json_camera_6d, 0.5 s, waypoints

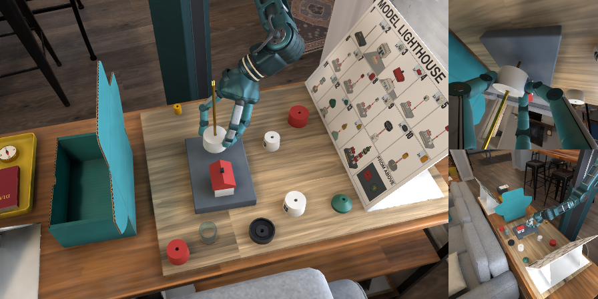R 4 -25 882, -25 93 27, 90 33 -30, 39, tips 0 -59 153, 11 7 154, -11 6 155. Base. Camera 792, -1 -60 -80
{"arm": {"position": [0.004, -0.025, 0.882], "rotation": [0.364, -0.170, 0.916, 0.898, 0.326, -0.296], "gripper": 0.039, "thumb": [0.000, -0.059, 0.153], "index": [0.011, 0.007, 0.154], "middle": [-0.011, 0.006, 0.155]}, "base": [0.000, 0.000, 0.000]}

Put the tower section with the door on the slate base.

{"arm": {"position": [0.004, -0.005, 0.910], "rotation": [0.364, -0.172, 0.915, 0.898, 0.325, -0.296], "gripper": 0.025, "thumb": [0.000, -0.048, 0.153], "index": [0.008, 0.005, 0.153], "middle": [-0.006, 0.003, 0.152]}, "base": [0.000, 0.000, 0.000]}
